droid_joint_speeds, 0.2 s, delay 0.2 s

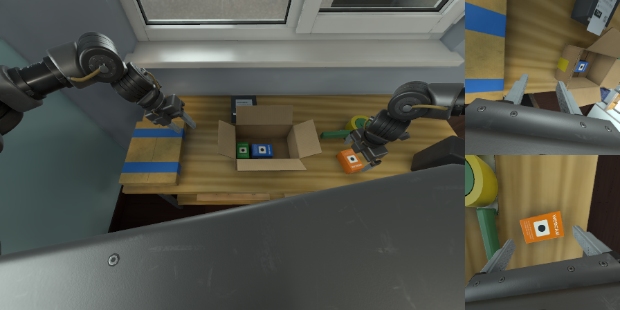R joints 92 77 -126 117 -66 -24 35, 326 -543 85, 1 -21 -98, -100 -6 0, 110. L joints 82 27 -87 99 -68 5 -29, 505 79 191, -7 -42 -91, -16 -89 42, 54. Torso joints 795. Base. Camera 112 -12 691, 45 -9 -89, -19 -98 0

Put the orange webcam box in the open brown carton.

[-0.27, -0.10, -0.04, -0.25, 0.36, -0.03, -0.19, 0.00, 0.00, 0.00, 0.00, 0.00, 0.00, 0.00, 0.00, 0.51, 0.002, 0.000, 0.000, 0.00]
